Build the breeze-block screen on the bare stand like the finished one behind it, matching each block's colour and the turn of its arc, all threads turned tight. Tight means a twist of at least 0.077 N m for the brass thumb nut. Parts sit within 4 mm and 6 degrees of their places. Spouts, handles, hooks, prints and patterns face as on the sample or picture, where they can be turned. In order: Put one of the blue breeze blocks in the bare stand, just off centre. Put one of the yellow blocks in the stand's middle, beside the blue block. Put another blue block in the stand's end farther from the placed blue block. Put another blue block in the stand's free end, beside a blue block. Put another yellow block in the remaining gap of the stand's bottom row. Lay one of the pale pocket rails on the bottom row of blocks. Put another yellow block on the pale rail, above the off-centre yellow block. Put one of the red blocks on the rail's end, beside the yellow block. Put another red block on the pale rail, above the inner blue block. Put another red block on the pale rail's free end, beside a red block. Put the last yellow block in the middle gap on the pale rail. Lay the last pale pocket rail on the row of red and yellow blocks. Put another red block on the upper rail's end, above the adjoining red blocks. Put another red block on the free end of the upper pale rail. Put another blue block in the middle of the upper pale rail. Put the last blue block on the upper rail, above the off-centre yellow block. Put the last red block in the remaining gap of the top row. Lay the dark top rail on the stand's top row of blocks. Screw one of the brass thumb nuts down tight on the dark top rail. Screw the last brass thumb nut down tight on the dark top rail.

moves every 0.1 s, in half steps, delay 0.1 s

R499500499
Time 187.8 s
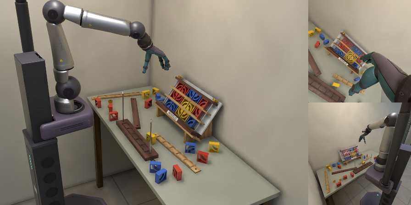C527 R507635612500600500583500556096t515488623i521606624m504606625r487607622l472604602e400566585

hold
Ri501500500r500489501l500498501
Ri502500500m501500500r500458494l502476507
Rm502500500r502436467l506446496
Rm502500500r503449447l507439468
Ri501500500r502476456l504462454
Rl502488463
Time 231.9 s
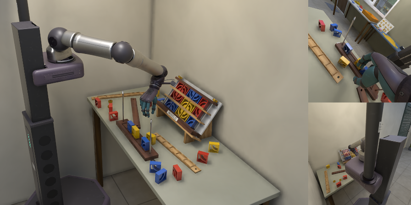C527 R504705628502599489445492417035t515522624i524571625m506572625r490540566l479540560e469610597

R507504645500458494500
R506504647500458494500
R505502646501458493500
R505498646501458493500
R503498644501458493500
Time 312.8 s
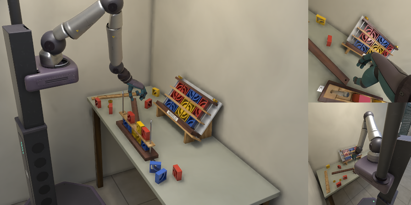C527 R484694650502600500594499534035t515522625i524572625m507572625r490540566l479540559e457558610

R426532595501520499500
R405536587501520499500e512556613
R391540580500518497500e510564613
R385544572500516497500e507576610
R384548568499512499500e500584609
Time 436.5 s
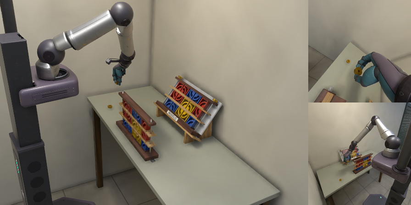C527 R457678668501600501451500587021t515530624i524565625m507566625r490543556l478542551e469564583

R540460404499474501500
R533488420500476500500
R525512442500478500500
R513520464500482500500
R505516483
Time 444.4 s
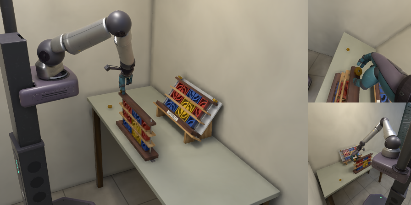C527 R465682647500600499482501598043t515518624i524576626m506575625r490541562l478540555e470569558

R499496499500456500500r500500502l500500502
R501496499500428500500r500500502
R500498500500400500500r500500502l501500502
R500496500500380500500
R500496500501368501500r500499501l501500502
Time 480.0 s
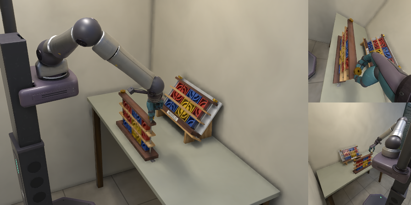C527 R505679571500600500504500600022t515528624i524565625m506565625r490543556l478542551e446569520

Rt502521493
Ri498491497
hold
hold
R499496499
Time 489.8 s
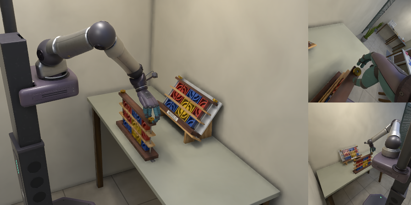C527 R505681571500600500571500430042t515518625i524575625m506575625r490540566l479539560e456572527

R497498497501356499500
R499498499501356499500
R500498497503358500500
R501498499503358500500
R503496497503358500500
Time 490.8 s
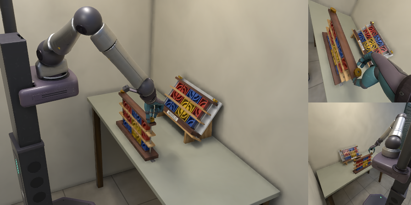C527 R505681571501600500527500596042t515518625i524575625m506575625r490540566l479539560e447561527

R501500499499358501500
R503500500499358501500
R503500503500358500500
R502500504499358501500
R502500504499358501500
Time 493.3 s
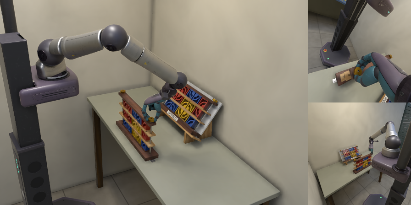C527 R506682571500600499410500544020t514529624i524565625m505564624r491541557l479541551e466578538

R497498500503646500500
R497498500501646501500
R497498500501646501500
R497498500500646500500
R496498499501646499500
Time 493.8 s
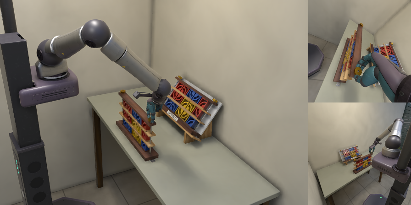C527 R505682571500600500491500600020t514529624i524565625m505564624r490542556l478542551e451569524

R494498500501648499500
R496498502501648499500
R496498502500646500500
R496498502500646500500t505522493m501494498r500501500e505490512
R496498502500646500500
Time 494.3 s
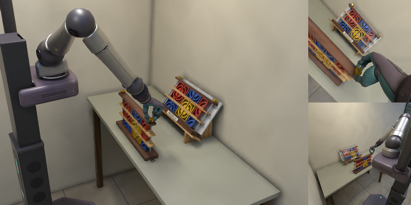C527 R505682571500600500581500559020t514529624i524565625m505564624r490542556l478542551e441560521

R496498502500646500500e550516534
R496498502500646500500
R496498502499646501500e580530563
R496498502497646500500
R496498502497646500500e579546567
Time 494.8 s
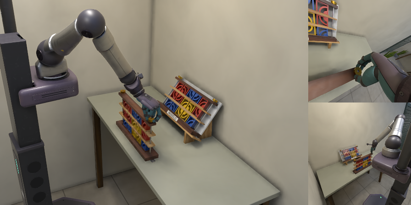C527 R505682571500600501592500461020t514529624i524565625m506564624r490543556l478542551e451563528

R497498503497646500500
R497498503499646501500
R497498503499644501500e552558544
R499498501499644501500
R499498501500646500500
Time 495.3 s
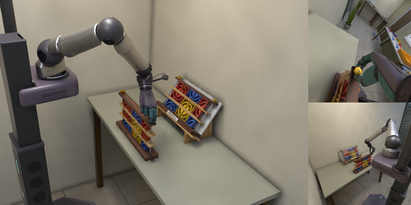C527 R505682571501600500514500401020t515530624i524566625m506564624r490543556l478542551e465573540

R497496500500646500500
R497496500500646500500e515558489
R497498500501646501500
R499498499501646501500i498488497
R499496499501646501500
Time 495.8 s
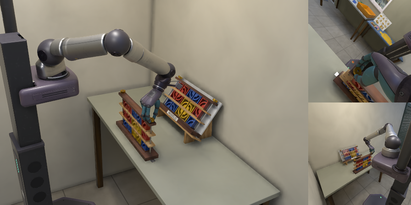C527 R505682571501600500422501437020t516530624i524566625m506564624r490543556l478542551e470584541

R497496497501644501500
R497498497501644501500
R497498497501644501500
R497498497501646501500t504521493i498489496m500495498e430516401
R496498499501646501500e411526386
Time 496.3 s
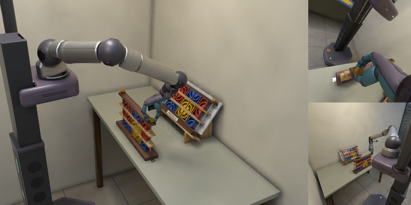C527 R506682571501600500406501534020t515529624i524566625m506564624r490543556l478542551e464589529

R494498498501646501500e394538379
R496496499501646501500e387520392
R496496499503646500500t504522492m500494498
R494496500501646499500
R494496500501644499500
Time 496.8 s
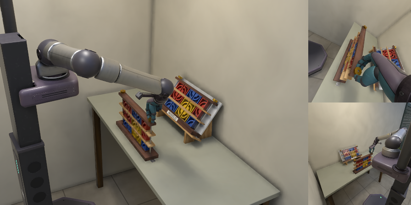C527 R506682571500600499481501598020t515530624i524566625m507565624r490543556l478542551e444593508

R494496500501636499500
R493496502503622500500e492368552
R493496502503596500500
R496496502503570500500
R496496502501540499500
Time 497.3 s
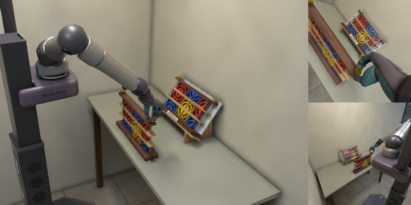C527 R505682570500600500567501574020t515530624i524566625m507565625r490543556l478542551e436570511

hold
hold
R497496503500502500500
hold
hold
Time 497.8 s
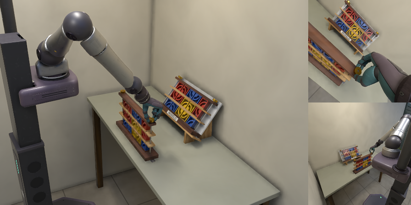C527 R505682570500600500579500562020t515530624i524567625m507565625r490543556l478542551e439563518

R497496503500488500500t502511497i499494499m500496499
R497494503500470500500t500501500i500500501m500499500
R497494503500438500500t500498500i500502500m500502500
R499494501500412500500t500496500i500504500m500504500
R499494501500386500500t501490500i500510500m500510500r500499502l500499501
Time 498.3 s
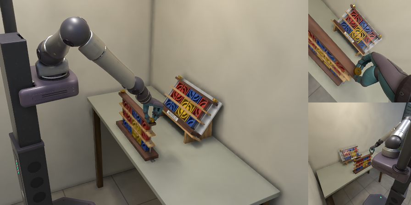C527 R505682571500600500569500572024t514528624i524568626m506566625r490543556l478542551e436569512

R500494500500370500500t501490500i500507500m500511500r500500504l501497503
R500496500501360501500t500493500m500506500r500499504l501498505
R499498501501358501500t500498500r500498507
R497498503501356501500r500498505l500500502
R497498503500356500500r500499504l500501503
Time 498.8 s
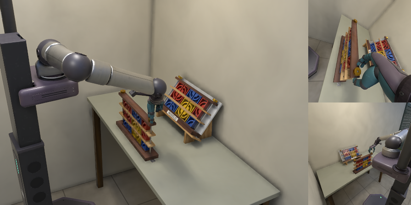C527 R505681571500600500486500599043t515518624i524575625m506576625r490541561l479539555e441596505

R497498503499356501500r500500502
R499498504499356501500l500500503
R496498504499356501500r500500501
R496498504497356500500
R496498502497356500500
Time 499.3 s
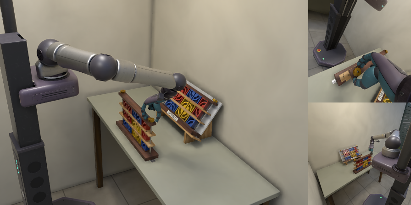C527 R505681571500600501408500538042t515518624i524575625m506576625r490540566l478539559e461600522

R496498502497356500500e543450578
R496498502497356500500
R496500502497356500500
R496500502499358499500
R496500499499358499500e492450509
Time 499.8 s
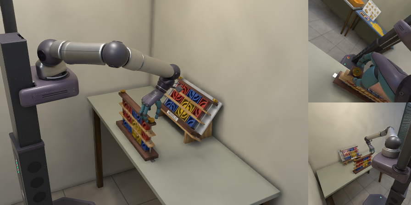C527 R505681571500600501420500440042t515518624i524575625m506576625r490540566l478539559e469591536

R496498499499358499500
R496500499499358499500t500506500i500494500m500495500e473448482
R497500500500366500500t500512500i500488500m500489500
R496500499499378501500m500489500e463456467
R497498500500406500500t500505499i500498499m500498499l501500500
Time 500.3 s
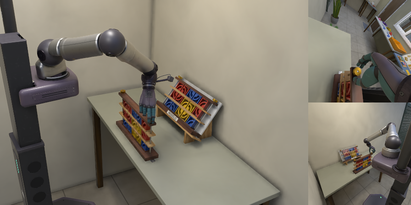C527 R505682571500600500509500400032t515523624i524570626m507571625r490540566l478539559e465580534

R496498502500434500500t501511497i499495498m500497498r500500497l501500498
R497498500500476500500t502519494i498491497m499494497
R497498500500512500500t502519494i499489497m499492497r500500497l501500497
R497498500500550500500t502519494i499487497m499492498r500500497e521524516
R499498501500580497500m500492498r500500497l501500498
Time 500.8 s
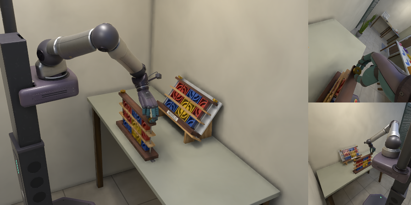C527 R505682571499600500549500413021t515530624i524567625m506565624r490540563l479539557e460576531

R499498501499604499500t502516495i498489497m500495498r500500497l500500498
R499498501500618500500t502513497i498491498m500497499r500500497l500500498
R499498501500618500500t503515495i498490497m500496498l500500498e530550524
R497498500500610500500t503518494i498489497m500494498r500501497l500501498
R497498500500586500500t503520493i498488496m500493497l500501498
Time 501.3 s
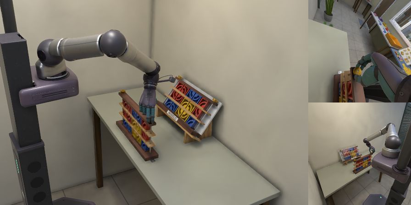C527 R505682571500600500481500402021t514530624i524566625m506564624r490540559l479539554e467584536

R497498500500562500500m500493498
R497498500500534500500r499501499l500501499
R497498500500516500500t505516495i498490497m500495498
Rt505519494i498489497m500494498r500501499l500501499
Rt506520493m500493497r500501499
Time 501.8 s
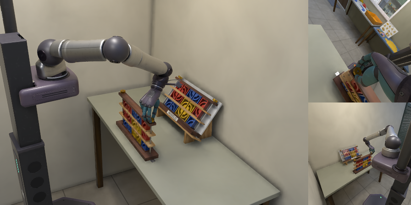C527 R505682571500600500441500419020t513530624i524566625m506564624r490541557l478541551e469589537

hold
Rr500501499
R496498499500506500500
R496498499500514500500
R497498500500532500500
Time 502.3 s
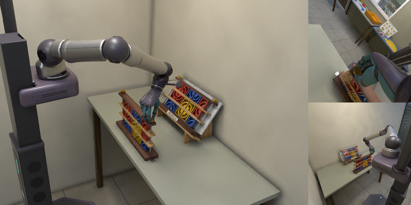C527 R505682571500600500441500419020t514530624i524566625m506564624r490543556l478542551e469589537

R497498500500554500500
R497498500500574500500e499532486
R499498499500588500500
R497498500500594500500
R497498500500592500500
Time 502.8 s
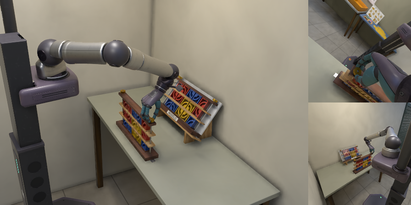C527 R505682571500600500415500447020t511530623i524565625m506564624r490543556l478542551e469593535

R496498502500580500500t512520494m499491497
R496498502503560500500t516520494
R497496503501540499500
Rt520520494
Rt521518494m500493497
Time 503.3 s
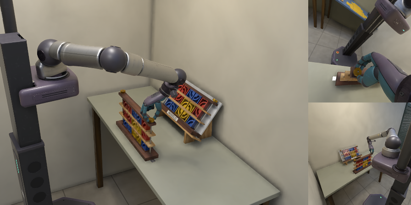C527 R505682571500600500400500496017t505531622i525563625m506564624r490543556l478542551e466596530

Rt518516495m500497499
R498498493500502500500t515514496m500499500
Rt514513496m500501500
Ri498490497
R497498492500502500500t513511497i498491497m500501500
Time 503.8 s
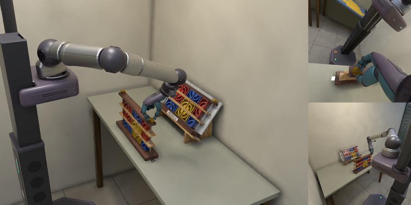C527 R505682572500600500400500500016t509532623i524565625m506561623r490543556l478542551e466597530

R497498492499510499500
R497498492499524499500t515513496i498490497m500498500
R499498492499544499500t516516495i498490497
R498498490500564500500t516517494i497489496m500497499
R499498489500582500500
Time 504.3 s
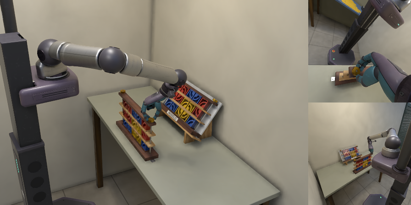C527 R505682573500600500401500510016t509532623i524565625m506560623r490543556l478542551e465597529

R498498487500594500500t508517495i499490497m500496499
R496496489500596500500t510516496i499490498
R496496486499590501500m500498500e445500438
R495496488500570500500t512511498
R495498490499550499500t513506500i499494499m500501501
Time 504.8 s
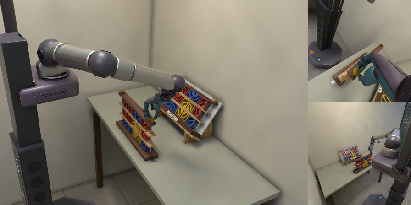C527 R506682572500600500425499566009t503536621i524563625m506558623r490543556l478542551e457597518

R495498490499528499500t514501501i499496499m500501501
R495498490499514499500t515499502i499497500m500502501r500500501
Rt515497502i499498499r500500502l501500501
Rt513497503i500498500m500502501r500499503l501499503
Rt513497502r500499503
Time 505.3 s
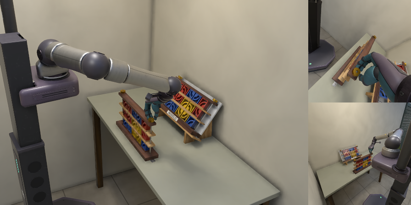C527 R506682572500600500441499581010t502537621i524563626m506560624r490543556l478542551e453597514

Rt512497502i500498500m500502501r500499503l500499503
Rt511496502i499499499m500503500
R494500492500496500500t511491502i499504499m500507500r500499503
R494494492t510486502i500509499m500511500r500498504l500500502
R494482495t510486502i500510500m500510501
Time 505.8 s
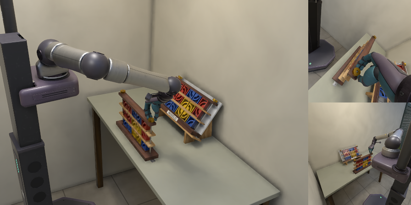C527 R506682572500600501441499580021t505530623i524566625m506566625r490541561l478540555e453597514

R493462496499500499500t507491500r500499503
R490438496499502499500t503496500m500503500l500500502
R477424490t501499500
R459420480500502500500r500501501l501499503
R440424471500502500500
